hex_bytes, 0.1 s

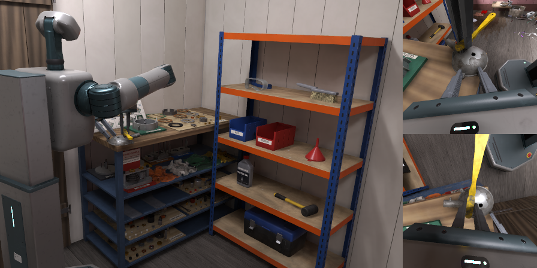R -413 544 1867, -2 100 7, -93 0 -37, 21. L -502 580 1899, 68 67 -29, -38 -1 -92, 47. Base. Camera 1470, 1 28 96, 100 -4 0

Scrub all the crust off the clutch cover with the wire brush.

75C7ED800800800800FF5800800800800800800A2D800800800
